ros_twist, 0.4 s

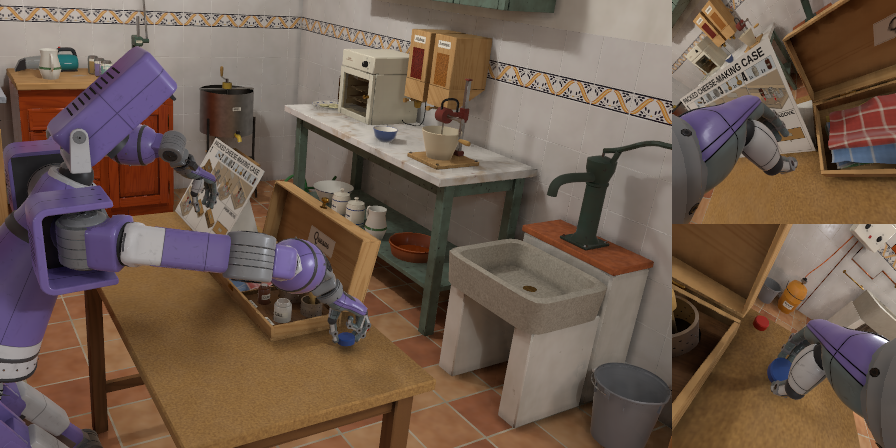R 658 -222 30, 0 0 -100, 99 -12 0, 35, tips 15 21 124, 23 71 125, 6 72 125, -11 43 56. L 515 393 173, 0 0 -100, -92 -40 0, 36, tips 15 -21 124, 21 -72 126, 4 -72 126, -12 -73 121. Base. Camera -151 -1452 877, 49 80 -35, 86 -50 8

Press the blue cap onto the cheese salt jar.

right_twist: {linear: {x: -0.037, y: 0.038, z: 0.109}, angular: {x: 0.00, y: -0.01, z: 0.18}}
right_gripper: {position: 0.021}
right_thumb: {thumb_x: 0.000, thumb_y: 0.000, thumb_z: 0.000}
right_index: {index_x: 0.000, index_y: 0.000, index_z: 0.000}
right_middle: {middle_x: 0.000, middle_y: 0.000, middle_z: 0.000}
right_ring: {ring_x: 0.000, ring_y: 0.000, ring_z: 0.000}
left_twist: {linear: {x: 0.000, y: 0.000, z: 0.000}, angular: {x: 0.00, y: 0.00, z: 0.00}}
left_gripper: {position: 0.036}
left_thumb: {thumb_x: 0.000, thumb_y: 0.000, thumb_z: 0.000}
left_index: {index_x: 0.000, index_y: 0.000, index_z: 0.000}
left_middle: {middle_x: 0.000, middle_y: 0.000, middle_z: 0.000}
left_ring: {ring_x: 0.000, ring_y: 0.000, ring_z: 0.000}
cmd_vel: {linear: {x: 0.000, y: 0.000}, angular: {z: 0.000}}
